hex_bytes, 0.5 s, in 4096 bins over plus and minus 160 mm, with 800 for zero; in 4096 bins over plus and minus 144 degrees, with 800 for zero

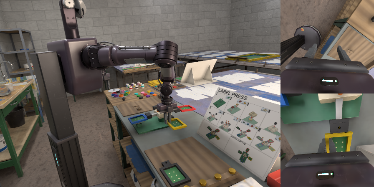R 121 495 980, -1 100 2, 95 1 31, 11. L -327 363 1397, 0 100 0, 70 0 72, 70. Base. Camera 575, -3 29 96, 100 9 0

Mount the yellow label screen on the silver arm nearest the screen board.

8198027FD7FA7FE801C828008008008008008005C4800800800
